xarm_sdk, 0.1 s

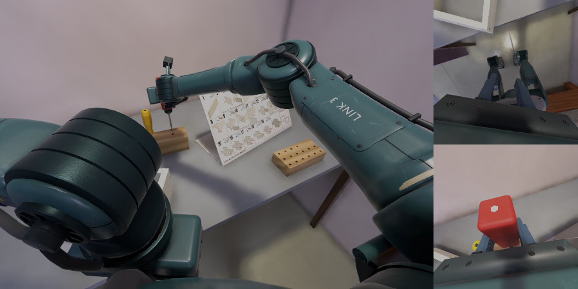R 767 -104 230, 85 -3 -53, -4 -100 -1, 42. L 211 5 277, 2 -1 -100, -42 -91 0, 40. Base. Head -22 42. Camera 107 -31 579, 69 -28 -67, -37 -93 0
right.set_servo_cartesian([767.1, -103.5, 230.0, -179.4, -58.3, -2.8])
right.set_gripper_position(323)
left.set_servo_cartesian([211.0, 4.5, 276.5, -179.9, -1.0, -24.7])
left.set_gripper_position(307)
base.move(0.0, 0.0, 0.0)
head.move(-21.9, 42.0)

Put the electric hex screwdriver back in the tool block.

right.set_servo_cartesian([766.8, -103.4, 231.0, -179.3, -58.4, -2.9])
right.set_gripper_position(247)
left.set_servo_cartesian([210.8, 4.6, 276.6, -179.9, -1.0, -24.7])
base.move(0.0, 0.2, 0.0)
